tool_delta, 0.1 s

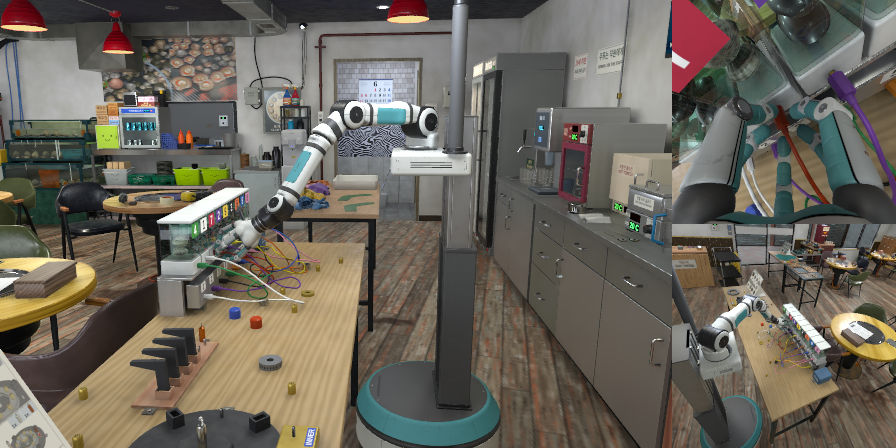R -383 451 1689, -80 60 7, 60 80 -5, 34, tips 0 -25 147, 24 -8 146, 15 20 147, -15 20 146, -24 -8 147. Base. Camera 1418, 0 21 98, 100 1 0

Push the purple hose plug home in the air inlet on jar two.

R500485476500500500499t500501500i500500500m500500500r500500499l500500500 B500500500
